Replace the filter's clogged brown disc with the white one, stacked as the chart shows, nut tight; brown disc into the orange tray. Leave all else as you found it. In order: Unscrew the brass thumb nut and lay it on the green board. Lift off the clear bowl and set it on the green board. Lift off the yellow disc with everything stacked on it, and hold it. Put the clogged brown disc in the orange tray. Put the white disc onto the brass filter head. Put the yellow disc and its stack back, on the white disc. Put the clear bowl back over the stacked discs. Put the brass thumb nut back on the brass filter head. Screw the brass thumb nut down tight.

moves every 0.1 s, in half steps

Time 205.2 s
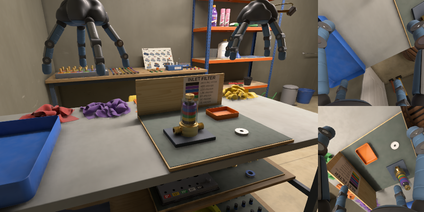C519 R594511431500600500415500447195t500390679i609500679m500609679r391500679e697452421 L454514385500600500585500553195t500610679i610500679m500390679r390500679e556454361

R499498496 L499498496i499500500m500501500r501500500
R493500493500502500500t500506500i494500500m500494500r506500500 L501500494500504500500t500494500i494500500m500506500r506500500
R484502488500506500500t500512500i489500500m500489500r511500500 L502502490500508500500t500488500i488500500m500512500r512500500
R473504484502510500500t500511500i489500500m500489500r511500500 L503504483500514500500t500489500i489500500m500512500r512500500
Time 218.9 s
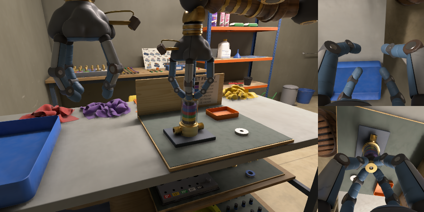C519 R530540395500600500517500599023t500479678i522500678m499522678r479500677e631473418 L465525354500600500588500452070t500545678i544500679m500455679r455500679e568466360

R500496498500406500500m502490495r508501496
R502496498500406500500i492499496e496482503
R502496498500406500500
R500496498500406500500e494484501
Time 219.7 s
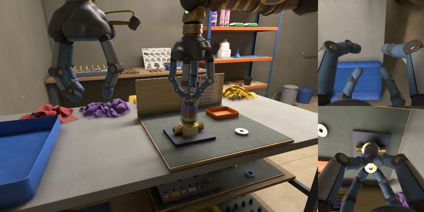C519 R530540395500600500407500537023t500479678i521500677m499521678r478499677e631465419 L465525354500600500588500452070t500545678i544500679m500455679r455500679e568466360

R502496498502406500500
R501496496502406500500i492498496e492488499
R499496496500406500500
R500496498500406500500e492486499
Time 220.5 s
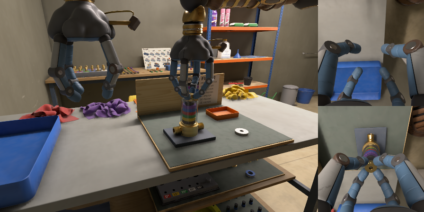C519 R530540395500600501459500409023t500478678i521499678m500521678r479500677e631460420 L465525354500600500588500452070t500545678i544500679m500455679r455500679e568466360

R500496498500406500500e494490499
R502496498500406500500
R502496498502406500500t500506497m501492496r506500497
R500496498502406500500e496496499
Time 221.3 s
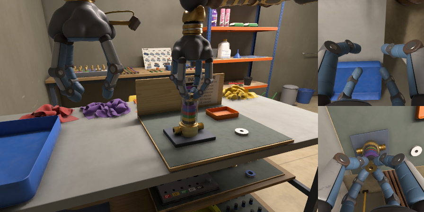C519 R530539395500600500586500449023t500479678i521499678m500521678r479500677e630457420 L465525354500600500588500452070t500545678i544500679m500455679r455500679e568466360

R500496498500406500500
R499496496502424500500
R501496496502462500500
hold
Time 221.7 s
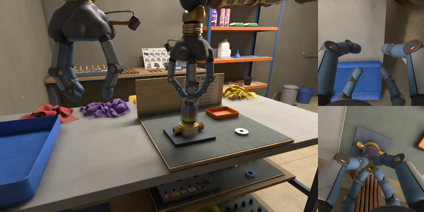C519 R530539395500600501600500490023t500479678i521499678m500521678r479500677e630456420 L465525354500600500588500452070t500545678i544500679m500455679r455500679e568466360

hold
R500496498498506500500t500505497i493498496m501494496r505499498e500500500
R500496498498514500500t500502499i497499499m500498499r502500499e500502500
R500496498498532500500t500499500i501500500m500501500r499500500
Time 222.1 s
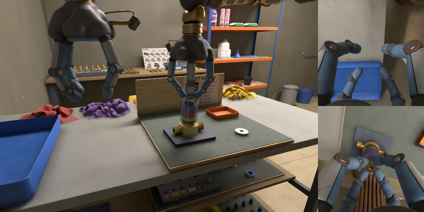C519 R530539395500600500598500482024t500478678i522499678m500522678r478501677e630456420 L465525354500600500588500452070t500545678i544500679m500455679r455500679e568466360

R500496498500550500500t500499500e496502499
R502498498500570500500t500498500i502500500m499501500r498499500
R501498496500586500500t500497500i502500500m499502500r498499500e498510498
R502500498500594500500t500497500i503501500m499502500r497499500
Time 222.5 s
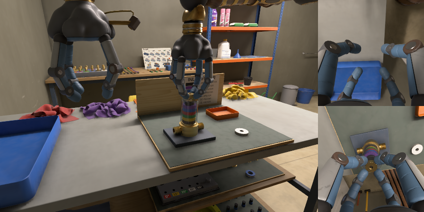C519 R529539395500600500573500431029t500475678i525499678m500524678r476500677e630457420 L465525354500600500588500452070t500545678i544500679m500455679r455500679e568466360

R502500498500594500500r498500500e496504499
R502500498500594498500t500498500i502501500m500503500
R500498498500594498500t500498500i502500500r498500501
R500498498500594500500m500503500r498500501e498510498
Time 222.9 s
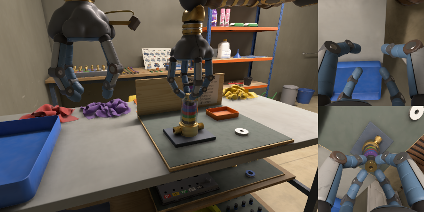C519 R529539395500600499508499400035t500473678i527499678m499527678r474500678e630459420 L465525354500600500588500452070t500545678i544500679m500455679r455500679e568466360

R502498498500594500500t500498501i502500501r497500502
R502498498500592500500t500499501r498500501e498510498
R501500496500592500500
R500498498500594498500e498508498
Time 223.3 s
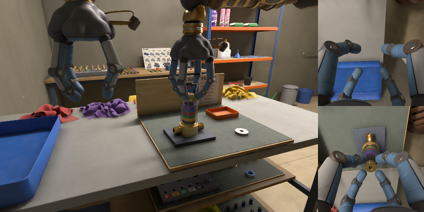C519 R530539395499600499441499420038t500471679i528499679m499529679r472500679e631460420 L465525354500600500588500452070t500545678i544500679m500455679r455500679e568466360

R500498498500594498500
R500498498500594500500e498510498
R501500496500594500500
R502500498500594500500e498510498
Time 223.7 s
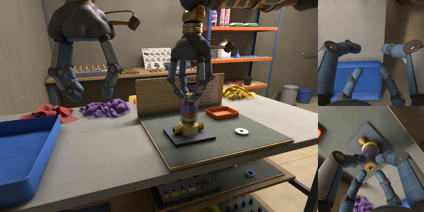C519 R530539395500600499402500480038t500471679i529499679m499529679r472500679e631462419 L465525354500600500588500452070t500545678i544500679m500455679r455500679e568466360

R502498498500592500500
R500496498500592500500
R500498498500594498500e495512497
R502500498500594498500
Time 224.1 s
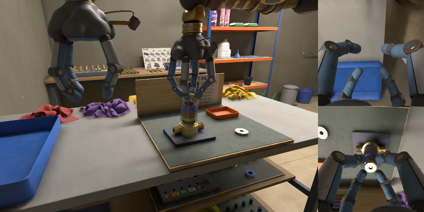C519 R529539395500600500409500542038t500471679i529499679m499529679r472500679e631464419 L465525354500600500588500452070t500545678i544500679m500455679r455500679e568466360

R502500498500594500500e500512498
R502500498500594500500
R502496498500594500500e495514497
R500498498500594500500
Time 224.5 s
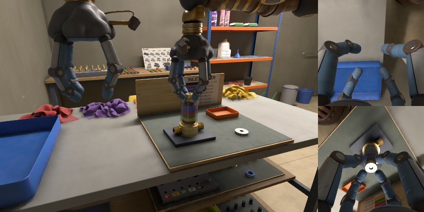C519 R530539395500600500468500595038t500471679i529499679m499529679r472500679e631467419 L465525354500600500588500452070t500545678i544500679m500455679r455500679e568466360

R500498498500592500500e497516496
R502500498500592500500
R502498498500594500500e497514496
R502498498500594500500
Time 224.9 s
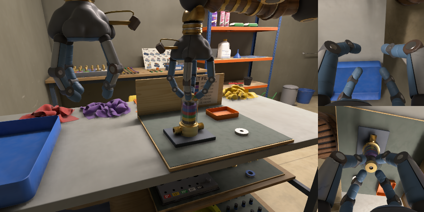C519 R530539395500600499531501595038t500471679i529499679m499529679r472500679e631470418 L465525354500600500588500452070t500545678i544500679m500455679r455500679e568466360

R502498498502594500500e493516495
R501500496500576500500
R500498498500536500500
R500498498500508500500
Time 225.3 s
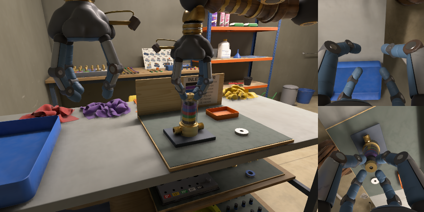C519 R530539395500600499574501567038t500471679i529499679m499529679r472500679e631473418 L465525354500600500588500452070t500545678i544500679m500455679r455500679e568466360

hold
hold
R502500498502494500500t500505500i495501500m501496500r505500500
R502500498502486500500t500511500i489501500m501490500r511500500
R502500498502468500500t500512500i488500500m500489500r512500500e496490501
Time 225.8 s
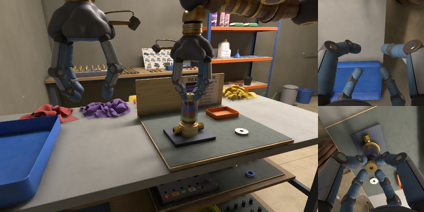C519 R530539395500600500571500570029t500476679i525500679m500525679r476500679e631473418 L465525354500600500588500452070t500545678i544500679m500455679r455500679e568466360

R500498498500450500500t500502499i496500498m500497499r504500498
R502498498500430500500t500504497i492499495m500494496r506500496
R502500498500414500500t500507495i488499493m501489493r511500493e498486502
R502498498500408500500i488499494
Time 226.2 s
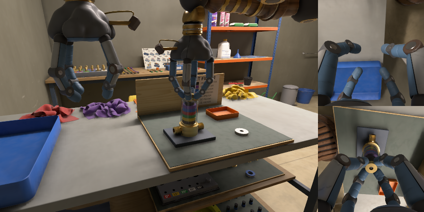C519 R530540395500600500527500596023t500479679i521500679m500522678r479500679e631470418 L465525354500600500588500452070t500545678i544500679m500455679r455500679e568466360

R500496498500406500500t500507496e492480501
R500496498500406500500
R500496498500406500500
R500496498500406500500e496488501
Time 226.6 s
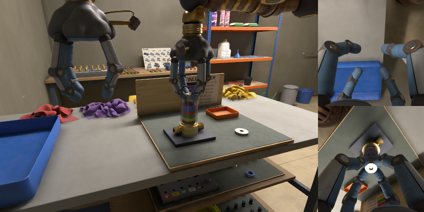C519 R530540395500600500456500590023t500479678i521500679m500522678r479500679e631467419 L465525354500600500588500452070t500545678i544500679m500455679r455500679e568466360

R500496498500406500500
R500496498500406500500e496486501
R500496498500406500500
R500496498502406500500e492486499
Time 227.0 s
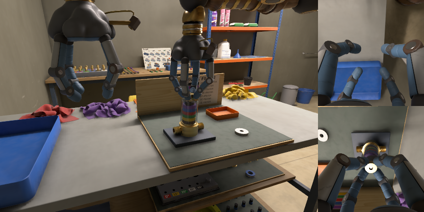C519 R530540395500600500408500538023t500479678i521500679m500521678r479499679e631464419 L465525354500600500588500452070t500545678i544500679m500455679r455500679e568466360

R500496498500406500500
R500496498500406500500e494494499
R500496498500406500500
R499496496500406500500e494490499
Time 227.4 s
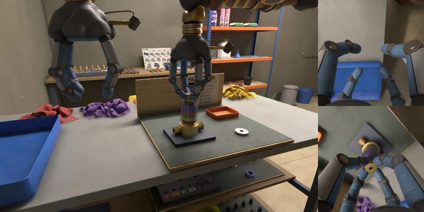C519 R530539396500600500403500476023t500479678i521500679m500521678r479499679e631462419 L465525354500600500588500452070t500545678i544500679m500455679r455500679e568466360

R499496496500406500500
R499496496500406500500e494490499
R499496496500406500500
R501496496500406500500e500496500
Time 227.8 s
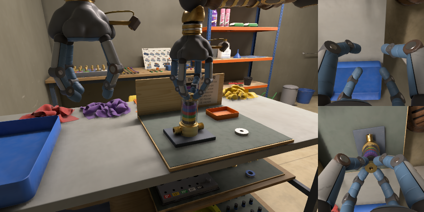C519 R530539396500600500444500417023t500479678i521500679m500521678r479499679e630459419 L465525354500600500588500452070t500545678i544500679m500455679r455500679e568466360

R502496498500406500500
R499496496500406500500e494490499
R499496496500406500500
R501496496500406500500
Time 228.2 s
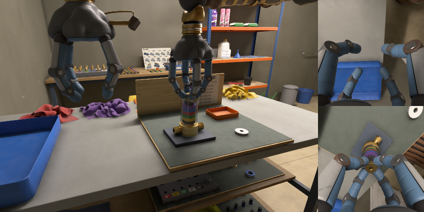C519 R530539396501600500522500402023t500479678i521500679m500521678r479499678e630457419 L465525354500600500588500452070t500545678i544500679m500455679r455500679e568466360

R502496498500408500500e500496500
R502496498500408500500
R501496496500406500500e500496500
R501496496500406500500
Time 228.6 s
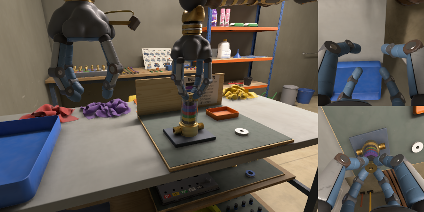C519 R530539395500600500581500441023t500479678i521500679m500521678r479499678e630456420 L465525354500600500588500452070t500545678i544500679m500455679r455500679e568466360

R502496498500406500500e500496500
R502496498500424500500i489499494m501492496
R502496498500462500500
hold
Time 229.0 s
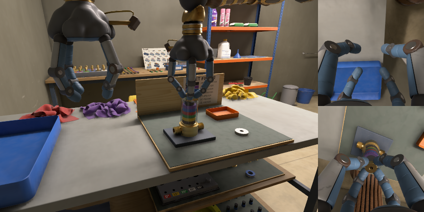C519 R530539395500600501600500490023t500479678i521500679m500521678r479500678e630455420 L465525354500600500588500452070t500545678i544500679m500455679r455500679e568466360

hold
R500496498498506500500t500506497i491499495m500493497r508500496
R502496498498514500500t500502499i496500499m500497499r503500499
R502496498500532500500t500499500i501500500m500501500r499500500e500498500
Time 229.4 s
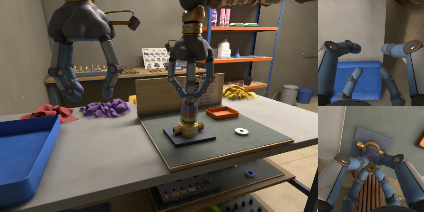C519 R530539395500600500599500486023t500479678i522499679m501522678r479500679e630456420 L465525354500600500588500452070t500545678i544500679m500455679r455500679e568466360

R502496498500550500500t500499500
R500498498500570500500t500498500i502501500m499502500r498499500
R500500498500586500500t500498500i502501500m500503500r498499500e498510498
R502498498500592500500t500495500i506501500m499506500r494500500
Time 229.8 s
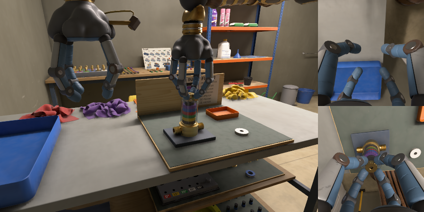C519 R529539395500600499579500439028t500476679i524499679m501524679r477500679e630456420 L465525354500600500588500452070t500545678i544500679m500455679r455500679e568466360

R502498498500594500500i506501499m499506500e496506499
R501500496500594500500t500496500i504500499m499503500
R502498498500594500500i501500500e496506499
R502498498500594498500
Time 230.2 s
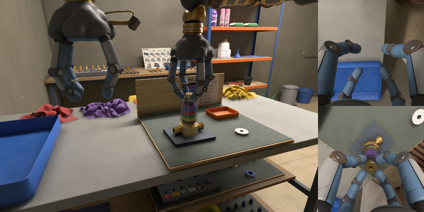C519 R530539395499600500518500402038t500471679i529500678m500529678r472500679e631457420 L465525354500600500588500452070t500545678i544500679m500455679r455500679e568466360

R500498498500592498500
R500500498500592500500e493512497
R500500498500594500500
R502498498500594500500e498508498
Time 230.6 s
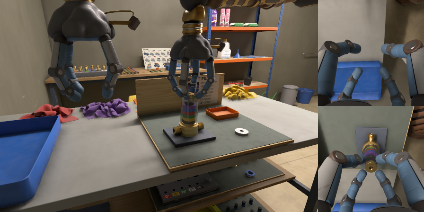C519 R530539396500600500457500410038t500471679i529500679m500529678r472500679e631460420 L465525354500600500588500452070t500545678i544500679m500455679r455500679e568466360

R502498498500592500500
R502498498500592500500e498510498
R501498496500594500500
R500498498500594500500e493512497
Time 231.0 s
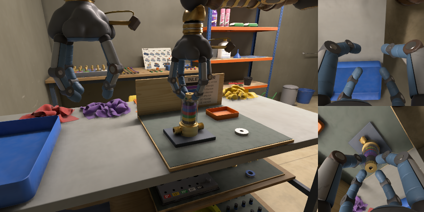C519 R530539395499600500405499470038t500471679i529500679m500529678r472500679e631461420 L465525354500600500588500452070t500545678i544500679m500455679r455500679e568466360

R500500498500594500500
R500498498500594500500e493510497
R502498498500592500500
R502498498500592500500e498508498
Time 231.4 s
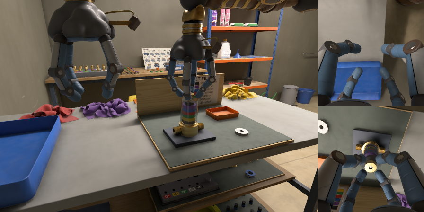C519 R529539396500600500409500540038t500471679i529500679m500529678r472500679e631463419 L465525354500600500588500452070t500545678i544500679m500455679r455500679e568466360

R502500498498594500500
R502498498498594500500
R502498498500594500500e495514497
R500498498500592500500
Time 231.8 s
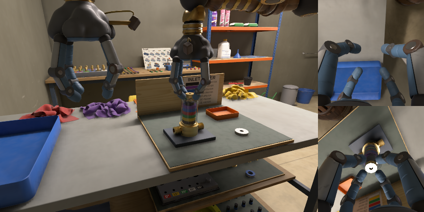C519 R530539395500600500459500591038t500471679i529500679m500529678r472500679e631466419 L465525354500600500588500452070t500545678i544500679m500455679r455500679e568466360

R500498498500592500500e495512497
R502500498500594500500
R501498496500594500500e497516496
R501500496500594500500
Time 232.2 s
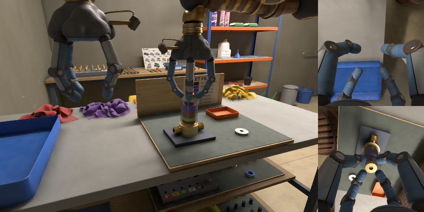C519 R530539395500600499529501596038t500471679i529500679m500529678r472500679e631469419 L465525354500600500588500452070t500545678i544500679m500455679r455500679e568466360

R500498498500592500500e497514496
R502498498500574500500
R502498498500538500500
hold
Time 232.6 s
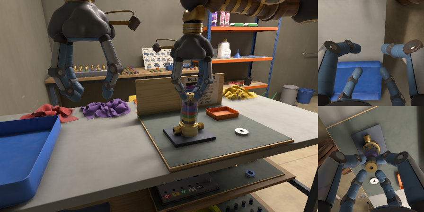C519 R530539395499600499573501568038t500471679i529500679m500529678r472500679e632472418 L465525354500600500588500452070t500545678i544500679m500455679r455500679e568466360

hold
R500498498502494500500t500502500i498500500m500499500r502500500
R500498498502484498500t500508500i492500500m500493500r508500500
R500498498502468498500t500512500i488500500m500489501r512500500
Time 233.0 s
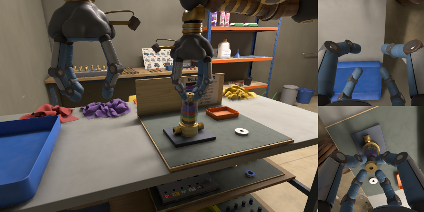C519 R529539395500600500570500572034t500474679i526500679m500527679r474500679e631471418 L465525354500600500588500452070t500545678i544500679m500455679r455500679e568466360

R502498498502450500500t500510500i489500500m500489500r508500500e496490501
R502498498500430500500t500501499i498500499m500499499r503500499
R502500498500414500500t500503497i494500496m501494496r507501496e498486502
R502502498500408500500t500507495i490500493m501490493r512501493
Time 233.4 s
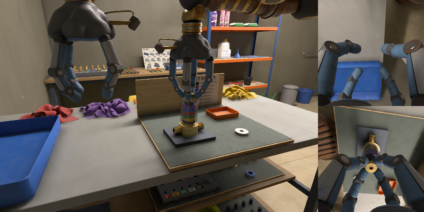C519 R529539395500600501534499594026t500478680i522500680m499524680r477500680e631468418 L465525353500600500588500452070t500545678i544500679m500455679r455500679e568466360

R500498500500406500500t500509495i487499493m501487493r514501492e496488501
R500498500500406500500
R500498498500406500500e496486501
R500496498500406500500t500508496
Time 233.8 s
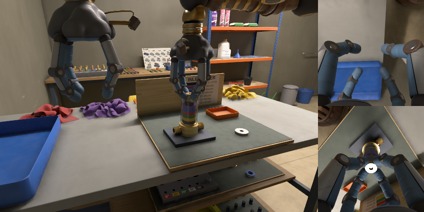C519 R530539395500600501455499589024t500479679i521500679m500523679r478499679e631465419 L465525353500600500588500452070t500545678i544500679m500455679r455500679e568466360

R500496500500406498500m500488494e496486501
R500498498500408498500
R500498498500408500500e498492500
R500496498500406500500
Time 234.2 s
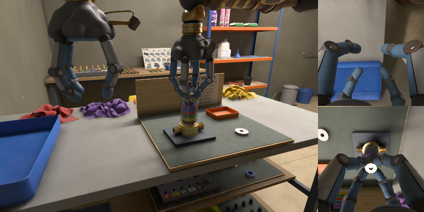C519 R530539395500600500407500537024t500479679i521500679m500522679r478499679e630463419 L465525354500600500588500452070t500545678i544500679m500455679r455500679e568466360

R500496498500406500500e494490499
R500498498500406500500
R500498498500406500500e498490500
R500496498500406500500
